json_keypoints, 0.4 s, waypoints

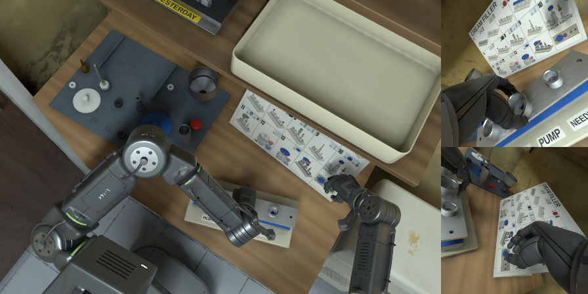R 601 -261 172, 0 1 -100, 51 86 0, 8, tips 12 29 104, 20 50 105, 5 50 105, -8 34 56, -18 32 50. L 442 -88 119, 0 1 -100, -91 -42 0, 44, tips 13 -11 105, 20 -67 105, 6 -68 105, -9 -35 47, -18 -35 43. Base. Camera 182 -125 1251, 29 17 -94, 60 -79 5
{"right": {"points": [601.0, -261.4, 292.1, 593.8, -272.7, 172.1, 607.9, -248.7, 172.2], "thumb": [12.4, 29.4, 104.2], "index": [20.3, 49.8, 105.1], "middle": [5.2, 50.0, 104.9], "ring": [-8.3, 33.8, 55.6], "little": [-18.0, 32.5, 50.1]}, "left": {"points": [442.2, -90.2, 238.7, 413.1, -101.8, 118.6, 470.6, -74.9, 118.8], "thumb": [13.0, -11.4, 104.5], "index": [20.2, -67.3, 105.2], "middle": [5.7, -67.7, 105.3], "ring": [-8.9, -35.3, 47.1], "little": [-18.5, -34.9, 43.0]}, "base": [0.0, 0.0, 0.000]}

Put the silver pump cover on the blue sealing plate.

{"right": {"points": [600.7, -261.5, 292.2, 593.6, -272.8, 172.2, 607.7, -248.9, 172.3], "thumb": [12.2, 29.4, 104.4], "index": [20.4, 49.3, 105.3], "middle": [6.0, 49.4, 105.0], "ring": [-8.4, 34.6, 55.3], "little": [-17.8, 32.5, 50.7]}, "left": {"points": [443.0, -88.4, 236.0, 420.3, -95.7, 115.9, 464.4, -75.1, 116.2], "thumb": [13.9, -29.6, 101.3], "index": [19.6, -58.1, 104.1], "middle": [5.4, -57.5, 103.0], "ring": [-9.0, -35.4, 46.8], "little": [-18.1, -35.0, 43.1]}}
